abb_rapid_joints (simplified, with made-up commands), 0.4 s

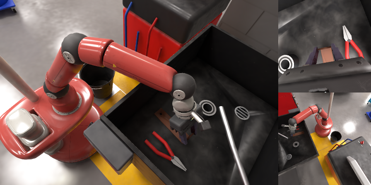R joints 58 26 -14 67 -8 60 -151, 260 -616 761, -5 -50 -86, -99 10 0, 44. Torso joints 177. Camera -9 -565 1331, 41 30 -86, 68 -73 7
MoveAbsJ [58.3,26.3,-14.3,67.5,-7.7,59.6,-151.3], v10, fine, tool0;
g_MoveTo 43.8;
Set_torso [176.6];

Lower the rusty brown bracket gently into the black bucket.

MoveAbsJ [58.1,25.8,-14.0,68.3,-7.7,59.2,-151.9], v20, fine, tool0;
g_MoveTo 56.8;
